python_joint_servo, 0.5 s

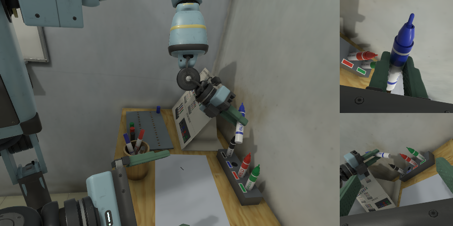R joints 61 -14 -73 58 120 -20 140, 420 332 244, 7 99 -10, 75 -12 -65, 110. L joints 7 113 -57 117 -26 -50 32, 326 667 230, 71 52 -48, 65 -20 74, 20. Torso joints 490. Base. Camera 563 194 503, -68 55 -49, 58 81 11
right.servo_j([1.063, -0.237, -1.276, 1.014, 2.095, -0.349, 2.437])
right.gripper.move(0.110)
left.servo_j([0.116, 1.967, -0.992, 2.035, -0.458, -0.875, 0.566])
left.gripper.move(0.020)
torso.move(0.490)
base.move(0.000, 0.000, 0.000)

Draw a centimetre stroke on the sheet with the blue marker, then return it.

right.servo_j([1.064, -0.237, -1.277, 1.014, 2.095, -0.348, 2.439])
left.servo_j([0.498, 1.936, -1.346, 2.090, -0.802, -0.663, 1.628])
left.gripper.move(0.000)
